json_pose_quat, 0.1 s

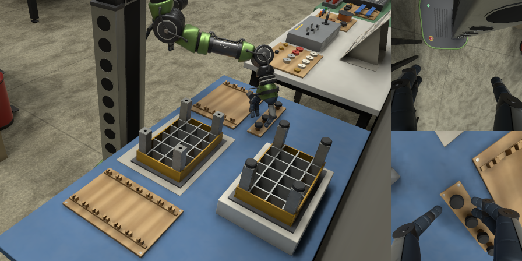R 576 -136 58, 0 0 -100, -78 63 0, 54, tips 0 -36 145, 12 35 147, -12 35 147. L -48 224 78, -10 0 -99, -99 5 10, 126, tips 0 75 145, 12 -74 147, -12 -74 147. Base. Camera 719 -1307 822, -26 76 -60, 92 39 9
{"right": {"position": [0.576, -0.136, 0.058], "rotation": [0.000, 0.431, -0.902, -0.002], "gripper": 0.054, "thumb": [0.000, -0.036, 0.145], "index": [0.012, 0.035, 0.147], "middle": [-0.012, 0.035, 0.147]}, "left": {"position": [-0.048, 0.224, 0.078], "rotation": [0.037, 0.687, -0.725, -0.036], "gripper": 0.126, "thumb": [0.000, 0.075, 0.145], "index": [0.012, -0.074, 0.147], "middle": [-0.012, -0.074, 0.147]}, "base": [0.000, 0.000, 0.000]}

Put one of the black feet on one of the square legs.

{"right": {"position": [0.574, -0.140, 0.057], "rotation": [0.001, 0.431, -0.902, -0.001], "gripper": 0.055, "thumb": [0.000, -0.037, 0.145]}, "left": {"rotation": [0.037, 0.687, -0.725, -0.035]}}
